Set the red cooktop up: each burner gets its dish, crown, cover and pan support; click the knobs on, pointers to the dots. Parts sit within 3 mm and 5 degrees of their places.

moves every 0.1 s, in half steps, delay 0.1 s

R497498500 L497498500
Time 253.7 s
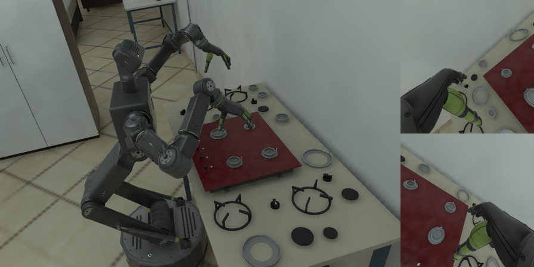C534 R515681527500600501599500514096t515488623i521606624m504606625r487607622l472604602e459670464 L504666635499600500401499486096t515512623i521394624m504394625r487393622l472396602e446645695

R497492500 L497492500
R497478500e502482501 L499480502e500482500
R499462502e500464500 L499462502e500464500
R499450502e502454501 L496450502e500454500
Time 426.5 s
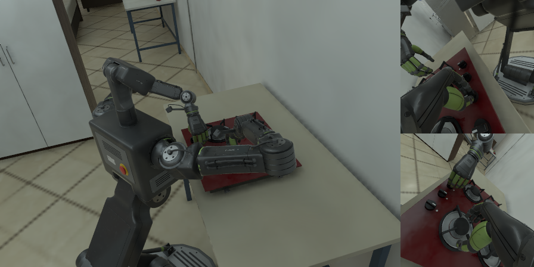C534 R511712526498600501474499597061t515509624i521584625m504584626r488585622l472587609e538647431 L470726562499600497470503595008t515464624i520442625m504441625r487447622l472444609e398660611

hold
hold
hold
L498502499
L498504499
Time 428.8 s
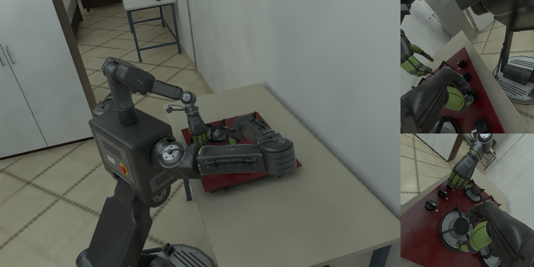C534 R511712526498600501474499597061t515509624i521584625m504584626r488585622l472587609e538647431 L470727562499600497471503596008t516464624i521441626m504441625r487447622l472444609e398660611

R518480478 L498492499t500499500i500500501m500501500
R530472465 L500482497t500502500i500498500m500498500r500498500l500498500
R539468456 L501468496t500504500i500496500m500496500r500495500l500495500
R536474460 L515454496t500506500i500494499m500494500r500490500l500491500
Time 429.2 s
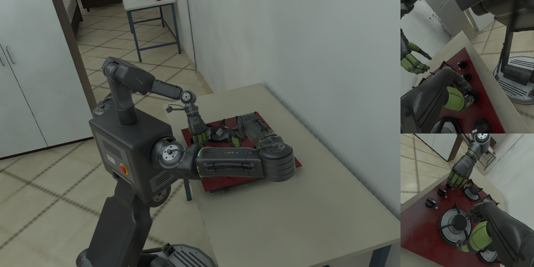C534 R516708520498600501474499597061t515509624i521584625m504585626r488585622l472587609e534650421 L470725562499600497470503595010t515465624i521440626m504440625r487446622l472443609e398658611

R527484470 L532442496m500496500r500490500l501492500e526472494
R513494485500500500500 L555430495t500515500i500486500m500486500r500483500l500484500e548464488
R505498496 L573426494t500521500i500480500m500481500r500479500l500482501e566466481
L569442493l500484500e564478479
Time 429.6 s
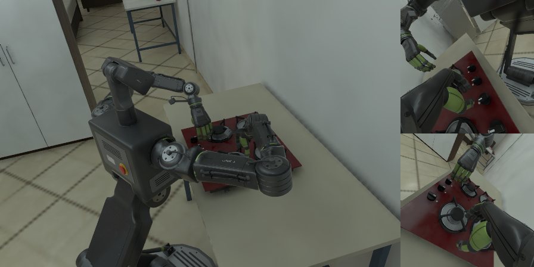C534 R521705515498600501475498597061t515509624i521584625m504585626r488585622l472587609e532652416 L480711561499600497470503595033t515477624i521429626m504428625r487430622l472428610e408652609

L552460493r500489499l501491499e550486482
L527480497l500494499e527494490
L506492499e511496495
hold
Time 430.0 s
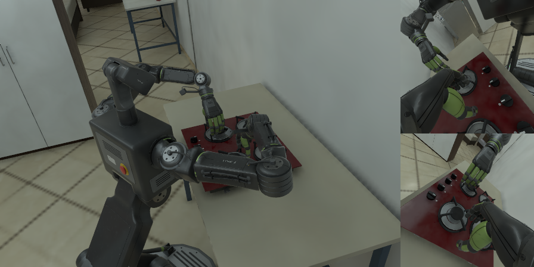C534 R522705515498600501475498597061t515509624i521584625m504585626r488585622l472587609e532652416 L490704560499600497470503595060t515491624i521416626m504416625r487415621l472414609e414649606

hold
hold
hold
hold
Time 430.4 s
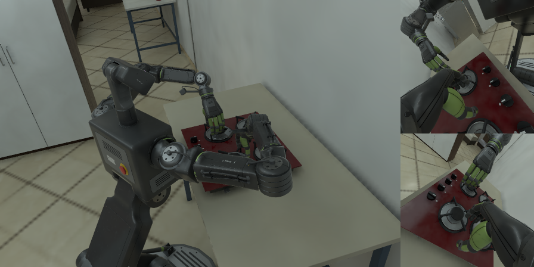C534 R522705515498600501474498597061t515509624i521584625m504585626r488585622l472587609e532652416 L489705560499600497470503595060t515491624i521416626m504416625r487415621l472413609e414649606

hold
hold
hold
hold
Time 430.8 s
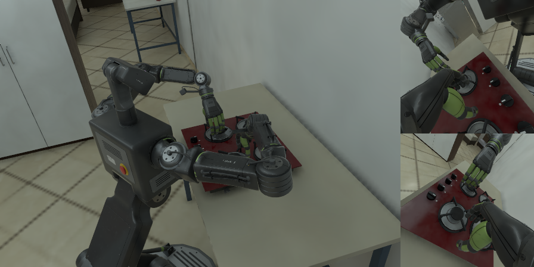C534 R522705515498600501475498597061t515509624i521584625m504585626r488585622l472587609e532652416 L489705560499600497470503595060t515491624i521416626m504416625r487415621l472413609e414649606

hold
hold
hold
hold
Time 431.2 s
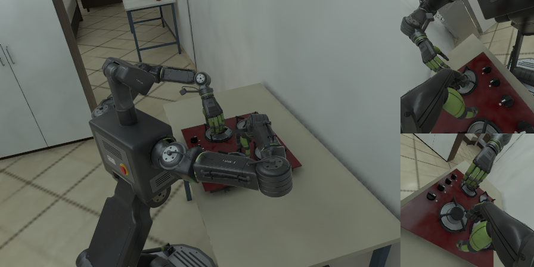C534 R522705515498600501475498597061t515509624i521584625m504585626r488585622l472587609e532652416 L489705560499600497470503595060t515491624i521416626m504416625r487415621l472413609e414649606

done
